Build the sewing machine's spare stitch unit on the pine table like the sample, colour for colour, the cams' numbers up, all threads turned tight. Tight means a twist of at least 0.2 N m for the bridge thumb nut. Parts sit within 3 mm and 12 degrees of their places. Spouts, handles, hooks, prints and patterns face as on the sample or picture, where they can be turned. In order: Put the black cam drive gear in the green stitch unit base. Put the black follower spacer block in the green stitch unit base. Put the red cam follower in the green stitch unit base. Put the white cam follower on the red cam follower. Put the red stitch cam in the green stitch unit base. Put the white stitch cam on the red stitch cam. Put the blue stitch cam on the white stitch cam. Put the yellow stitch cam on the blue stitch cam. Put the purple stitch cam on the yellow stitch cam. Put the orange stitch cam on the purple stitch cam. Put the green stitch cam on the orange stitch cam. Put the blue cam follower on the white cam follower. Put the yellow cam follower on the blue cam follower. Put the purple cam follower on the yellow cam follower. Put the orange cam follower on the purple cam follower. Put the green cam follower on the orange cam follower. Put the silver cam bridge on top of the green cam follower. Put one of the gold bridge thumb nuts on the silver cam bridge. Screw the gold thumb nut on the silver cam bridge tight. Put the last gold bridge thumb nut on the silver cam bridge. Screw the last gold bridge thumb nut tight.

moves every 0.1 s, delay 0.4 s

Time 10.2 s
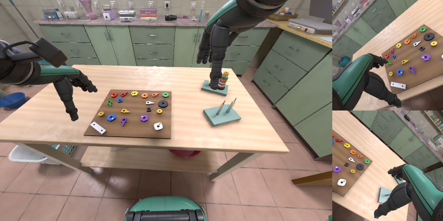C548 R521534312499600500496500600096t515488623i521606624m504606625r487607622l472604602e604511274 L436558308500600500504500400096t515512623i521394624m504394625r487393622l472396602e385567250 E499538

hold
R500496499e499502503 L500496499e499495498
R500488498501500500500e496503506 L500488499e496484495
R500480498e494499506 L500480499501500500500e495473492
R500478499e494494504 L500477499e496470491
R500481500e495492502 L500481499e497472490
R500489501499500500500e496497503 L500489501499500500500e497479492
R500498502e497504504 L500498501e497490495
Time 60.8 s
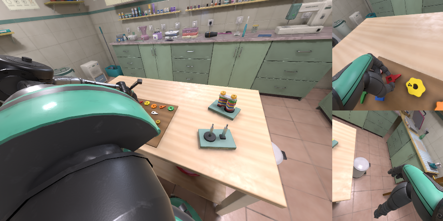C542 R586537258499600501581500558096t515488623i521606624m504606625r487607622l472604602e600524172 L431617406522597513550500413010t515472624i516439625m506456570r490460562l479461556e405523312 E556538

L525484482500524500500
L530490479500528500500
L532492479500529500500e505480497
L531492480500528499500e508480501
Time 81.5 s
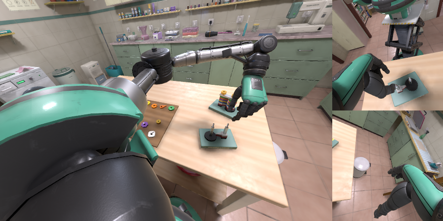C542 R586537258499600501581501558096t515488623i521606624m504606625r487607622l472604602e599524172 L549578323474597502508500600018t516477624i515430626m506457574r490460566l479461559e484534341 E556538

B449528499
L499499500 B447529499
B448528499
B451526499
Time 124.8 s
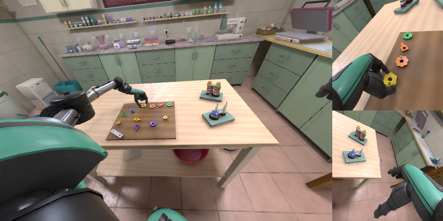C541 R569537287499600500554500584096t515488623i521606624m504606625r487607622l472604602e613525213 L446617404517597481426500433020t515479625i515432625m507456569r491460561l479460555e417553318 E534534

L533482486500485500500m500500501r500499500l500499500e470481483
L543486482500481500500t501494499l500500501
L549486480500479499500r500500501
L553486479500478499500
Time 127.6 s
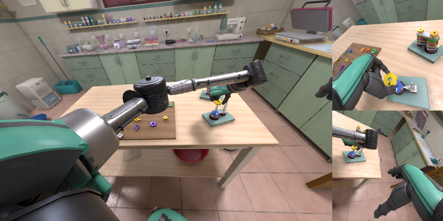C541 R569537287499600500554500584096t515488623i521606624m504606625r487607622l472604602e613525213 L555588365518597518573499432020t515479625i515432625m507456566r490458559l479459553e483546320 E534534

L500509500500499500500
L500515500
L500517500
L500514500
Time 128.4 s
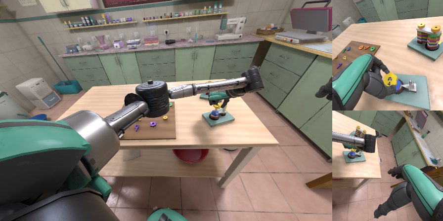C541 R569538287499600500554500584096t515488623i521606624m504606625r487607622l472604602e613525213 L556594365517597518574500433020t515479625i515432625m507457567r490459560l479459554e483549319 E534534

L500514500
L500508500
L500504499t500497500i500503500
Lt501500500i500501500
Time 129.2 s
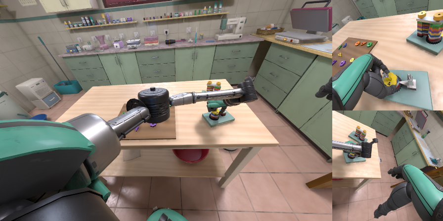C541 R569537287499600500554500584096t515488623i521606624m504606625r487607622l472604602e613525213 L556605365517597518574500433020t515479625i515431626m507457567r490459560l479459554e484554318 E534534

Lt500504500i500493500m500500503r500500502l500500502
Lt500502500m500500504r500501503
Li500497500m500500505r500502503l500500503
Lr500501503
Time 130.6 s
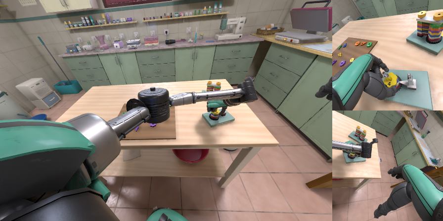C541 R569538287499600500554500584096t515488623i521606624m504606625r487607622l472604602e613525213 L556604364517597518574500433029t515484625i515423626m507457574r490460566l479461560e484554318 E534534

L465491501499526501500
L462504501499530501500
L461509500499531500500e430499506
L462509499500531500500e431496499
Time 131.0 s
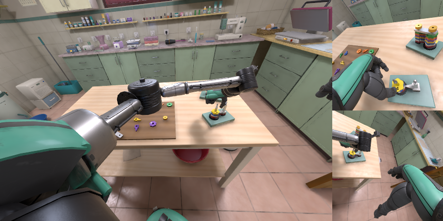C541 R569537287499600500554500584096t515488623i521606624m504606625r487607622l472604602e613525213 L551590364520597517565500424031t515485625i515421626m507457574r490460566l478461560e477548322 E534534

L462509498500530501500
L462510499499530501500
L462510500499531501500
L462509500500531500500
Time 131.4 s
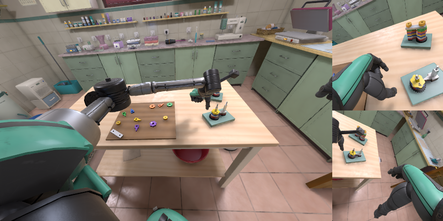C541 R569537287499600500554500584096t515488623i521606624m504606625r487607622l472604602e613525213 L536592364524597507526500404032t515486625i515420626m507457574r490460566l478461560e449548327 E534534

L462509500500531500500
L462510500499531501500
L463509501500530501500
L463509501500530500500
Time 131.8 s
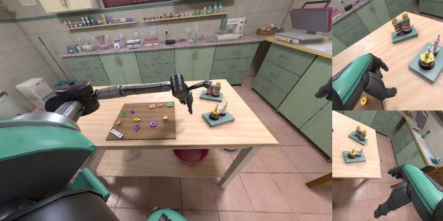C541 R569538287499600500554500584096t515488623i521606624m504606625r487607622l472604602e613525213 L520596363523597496481500402032t515486625i515420626m507457574r490460566l478461560e423546322 E534534

L463510500500531500500
L463510500500531500500
L463509500500531500500
L463509499500531500500
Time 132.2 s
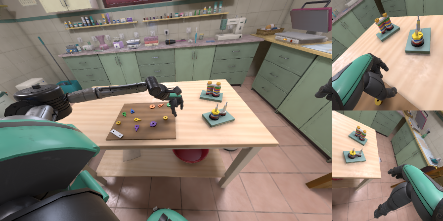C541 R569538287499600500554500584096t515488623i521606624m504606625r487607622l472604602e613525213 L503600363517598486440500420032t515486625i515420626m507457574r490460566l478461560e406543313 E534534

L464509499501532500500
L465509499501531500500
L466509499500530500500
L469508498500527500500
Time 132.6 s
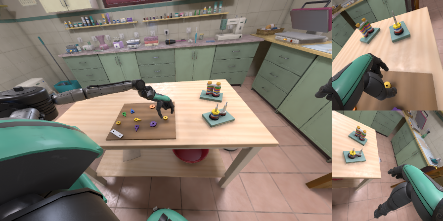C541 R569538287499600500554500584096t515488623i521606624m504606625r487607622l472604602e613525213 L487605362510598480411500454032t515486625i515420626m507457574r490460566l478461560e400541307 E534534

L475506499500522500500
L484504499500515500500
L493502499
hold
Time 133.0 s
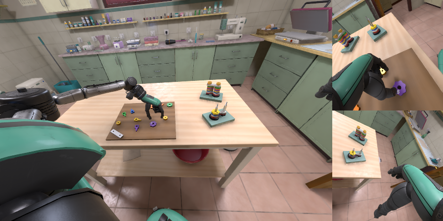C541 R569538287499600500554500584096t515488623i521606624m504606625r487607622l472604602e613525213 L471609361501598479400500497032t515486625i515420626m507457574r490460566l478461560e400542308 E534534

hold
L503506496
L506513493
L505515494
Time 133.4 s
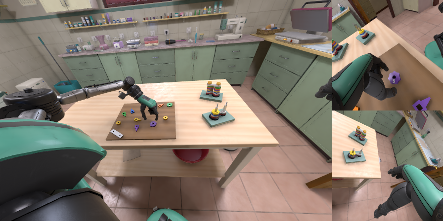C541 R569538287499600500554500584096t515488623i521606624m504606625r487607622l472604602e613525213 L466610361498598479401501514032t515486625i515420626m507457574r490460566l478461560e402544309 E534534

L503514497e503500503
L501510498
L501506500
hold
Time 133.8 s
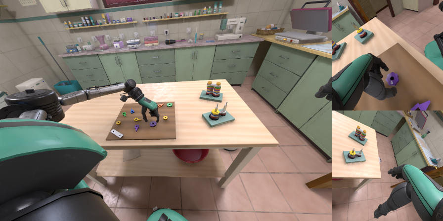C541 R569538287499600500554500584096t515488623i521606624m504606625r487607622l472604602e613525213 L467614359497598479401500514032t515486625i515420626m507457574r490460566l478461560e402544309 E534534

hold
hold
Lt500494500i500506500
hold
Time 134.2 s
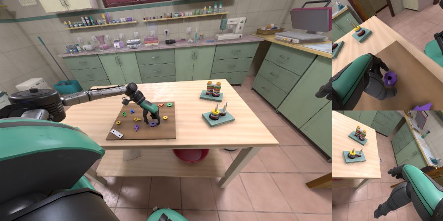C541 R569537287499600500554500584096t515488623i521606624m504606625r487607622l472604602e613525213 L468617359497598479401500514032t515486625i515420626m507457574r490460566l478461560e403544310 E534534

Li500506500
Lt499495500i500507500
Lt499494500i500507500
Li500508499
Lt500497499i501505499
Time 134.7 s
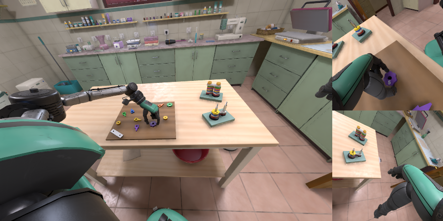C541 R569537287499600500554500584096t515488623i521606624m504606625r487607622l472604602e613525213 L468617359497598479401500514027t515483625i515425626m507457574r490460566l478461560e403544310 E534534

Lt500492498i501508498m500500498r500500498l501500498
Lm500500497r500500497
Lt500491499m500500497l501500497
Lm500500497r500500497
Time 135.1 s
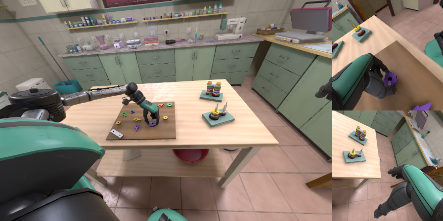C541 R569537287499600500554500584096t515488623i521606624m504606625r487607622l472604602e613525213 L468617359497598479401500514023t515482625i515431626m507457574r490460566l478461560e403544310 E534534

Lm500500497r500500497l500500498
Lm500500497l500500498
L501494500500499500500m500500497r500500497l500500498
L504481500500497500500
L511474500500491500500m500499498r499499498l500499498
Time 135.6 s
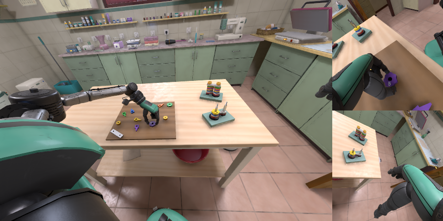C541 R569537287499600500554500584096t515488623i521606624m504606625r487607622l472604602e613525213 L468617359497598479401500514023t515482625i515432625m507457571r491460563l479461557e403544310 E534534

L522478501500482500500t501493499
L530484502500475500500t501494499i501505499l500499500
L534487502500472500500m500500501r500499501
L535488502501471500500
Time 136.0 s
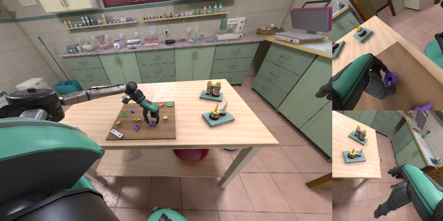C541 R569537287499600500554500584096t515488623i521606624m504606625r487607622l472604602e613525213 L468614359497598479401500512022t515481625i515431626m507457567r491460560l479461554e402543309 E534534

L535488501501471499500m500500502
L535488501500471499500
L535488501500471500500t500493499i500507499
L535488501500470500500i501508499
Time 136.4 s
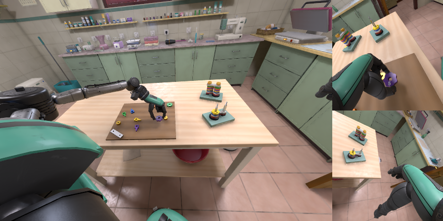C541 R569537287499600500554500584096t515488623i521606624m504606625r487607622l472604602e613525213 L480607360503598479402499480023t515481625i515431626m507456566r490459559l478460554e400541307 E534534

L535488501500470500500t500492499m500500499r500500499
L535488501500470500500m500500498l500500499
L536488502501470500500t501492499i501508498e529504520
L536488502501470499500r500499499e534503521
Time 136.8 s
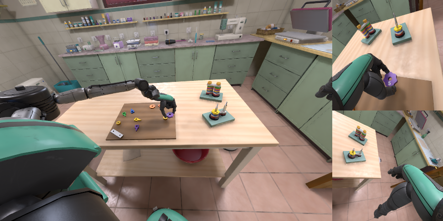C541 R569537287499600500554500584096t515488623i521606624m504606625r487607622l472604602e613525213 L495602361511598483419499441023t515481624i515431626m507456568r490458560l478459554e401541309 E534534

L536487502501470499500
L535488501500470500500
L536488501500470500500
L536488501500470500500
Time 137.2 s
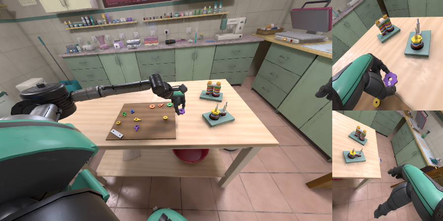C541 R569537287499600500554500584096t515488623i521606624m504606625r487607622l472604602e613525213 L511597362517598490452499412023t515481624i515431626m507456566r490459559l478459553e410543315 E534534

L536489501500471501500
L536489501500471501500e564497506
L536488501500471500500e566494500
L535490501500471500500e565496493
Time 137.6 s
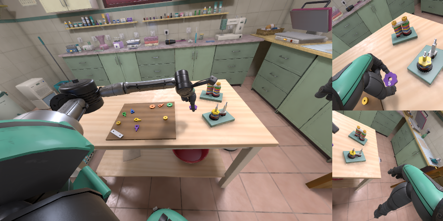C541 R569538287499600500554500584096t515488623i521606624m504606625r487607622l472604602e613525213 L526592363521598499494500400023t515481624i515431626m507456566r490458558l478459553e429546324 E534534

L534494501500472500500e564496487
L530500500501476500500
L524506500501481500500
L515508500500488500500
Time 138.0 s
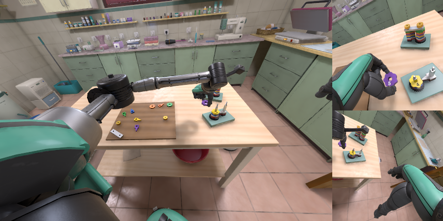C541 R569538287499600500554500584096t515488623i521606624m504606625r487607622l472604602e613525213 L541587364520598507537499407023t515481624i515431626m507456566r490458558l478459553e456545327 E534534

L506505500500495500500
Lt501493499i501507499
L499500500t500495499i500506499r500501501l501500501
Lm499500501
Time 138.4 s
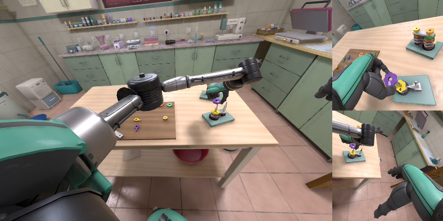C541 R569538287499600500554500584096t515488623i521606624m504606625r487607622l472604602e613525213 L554587365515598513567500426023t515481624i515431626m507456566r490458558l478459553e480544321 E534534

L500501500m499500502
L500504500500501500500t501494500r500500501l500500501
L500509499
L500515499500501500500
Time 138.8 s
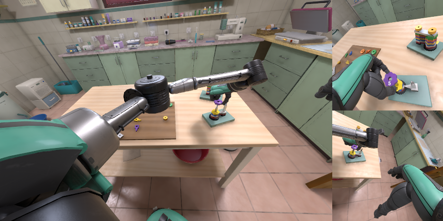C541 R569538287499600500554500584096t515488623i521606624m504606625r487607622l472604602e613525213 L556588365515598514570500429023t516481624i515431626m507456566r490458559l478459553e484545320 E534534

L500517500
L499514500
L500514500
L500518500
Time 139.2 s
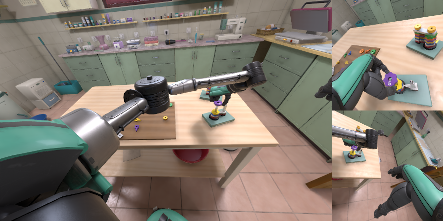C541 R569538287499600500554500584096t515488623i521606624m504606625r487607622l472604602e613525213 L556590365515598514570500428023t516481625i514431626m506456567r490458560l478460554e484546320 E534534

L500518499
L500511500
L500505500t500497499i501503499
Lt500501500i500501500
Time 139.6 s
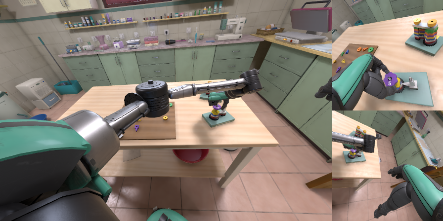C541 R569538287499600500554500584096t515488623i521606624m504606625r487607622l472604602e613525213 L556597365515598514569500428023t516481625i514431626m506456567r490458560l478460555e484549319 E534534

Li500499500
Lt500502500i500498500
Lt500502500i500498500
Lt500503500i500497500
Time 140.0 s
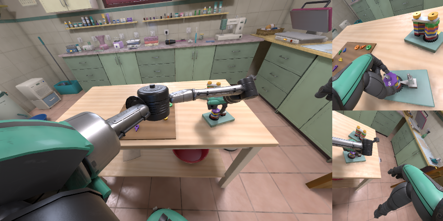C541 R569538287499600500554500584096t515488623i521606624m504606625r487607622l472604602e613525213 L556603365515598514569500428023t516481625i515431626m506456567r490458560l478460555e484552318 E534534

Lt500505500i500492500m500500502r500500502l500500502
Lt500502500m500501504l501501503
Lt499499500i500496500m500501505l501502503
Lr500500502l500501503
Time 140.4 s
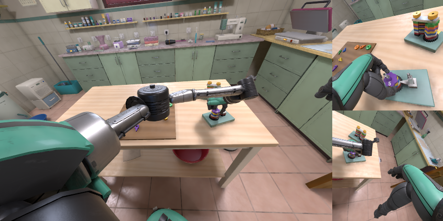C541 R569538287499600500554500584096t515488623i521606624m504606625r487607622l472604602e613525213 L556603365515598514569500428026t516484625i515429626m506456568r490458560l478460555e484552318 E534534

Lm500500503l500500502
Lr500500502
hold
Lr500501501
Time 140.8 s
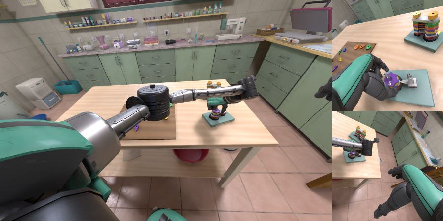C541 R569538287499600500554500584096t515488623i521606624m504606625r487607622l472604602e613525213 L556603365515598514569500428032t515486625i515421626m506457571r490458562l479461557e484552318 E534534

Lr500501501
L500492500
L500480500r500501501e499489503
L495469501500499500500e495484506
L486464505500497500500e490483509
L473472510500493500500t500499500i500501500
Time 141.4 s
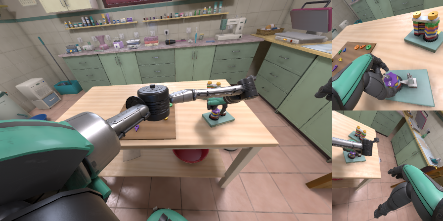C541 R569538287499600500554500584096t515488623i521606624m504606625r487607622l472604602e613525213 L556603365515598514569500428031t515485625i515421626m506457574r490459565l479461559e484552318 E534534

L457490516499489501500
L448505520499487501500
L445513521499487501500
L446515520499487501500e464506508
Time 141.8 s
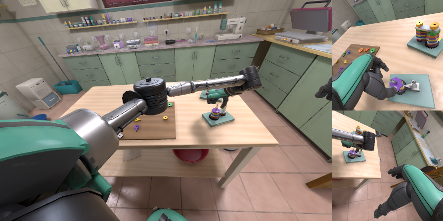C541 R569538287499600500554500584096t515488623i521606624m504606625r487607622l472604602e613525213 L553591365515598514571500429031t515485625i515421626m506457574r490460566l479461559e481546321 E534534

L446515519499487501500e465504506
L447515519499486501500e467505503
L447515520499486501500e469506501
L446515521499487500500e470505500
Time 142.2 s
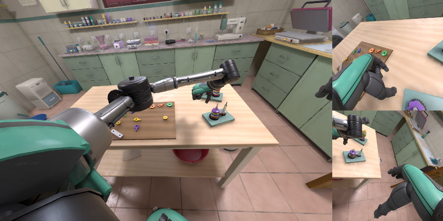C541 R569538287499600500554500584096t515488623i521606624m504606625r487607622l472604602e613525213 L533591373511598516582500443030t515484625i515422626m506457574r490460566l479461559e467547325 E534534

L446515520499487500500e471504499
L446515520500487501500e474503498
L447515520500487501500e478503498
L448515519499487501500e481502497
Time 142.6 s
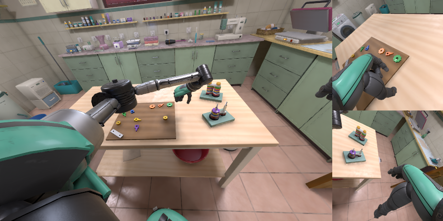C541 R569537287499600500554500584096t515488623i521606624m504606625r487607622l472604602e613525213 L509597381507598516592500460030t515484625i515422626m506457574r490460566l479461559e453550327 E534534

L450514518499487500500e483502497
L456512516499489500500e488502498
L464510513500491500500e492501499
L477506509500494500500
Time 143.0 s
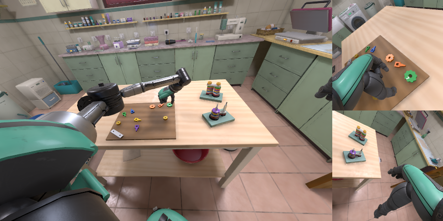C541 R569538287499600500554500584096t515488623i521606624m504606625r487607622l472604602e613525213 L486604389504599516598500479030t515484625i515422626m506457574r490460566l479461559e441551326 E534534

L489502504
hold
hold
hold
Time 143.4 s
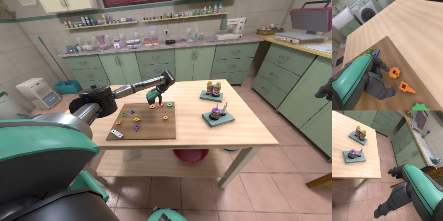C541 R569538287499600500554500584096t515488623i521606624m504606625r487607622l472604602e613525213 L467610396501599515600499495030t515484625i515422626m506457574r490460566l479461559e436552325 E534534

hold
L497506503
L493512506
L494515505
L497514503
